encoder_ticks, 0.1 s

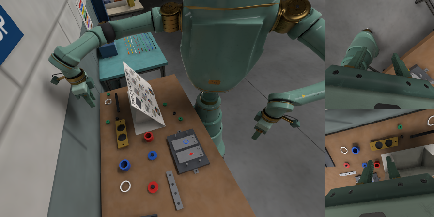R joints 78 72 -69 80 126 -121 108, 436 -526 343, -1 0 -100, -86 -51 1, 33. L joints 54 53 -82 118 90 -98 153, 338 225 142, -1 0 -100, 84 -54 0, 66. Torso joints 513. Base. Camera 802 -66 806, -61 -23 -76, -24 97 -10
2938,2870,1263,2959,3483,671,3272,33,2661,2648,1118,3391,3070,936,3790,66,513,0,0,2048

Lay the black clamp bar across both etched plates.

2886,2925,1271,3010,3460,733,3178,32,2661,2649,1118,3391,3070,936,3790,66,513,0,0,2048
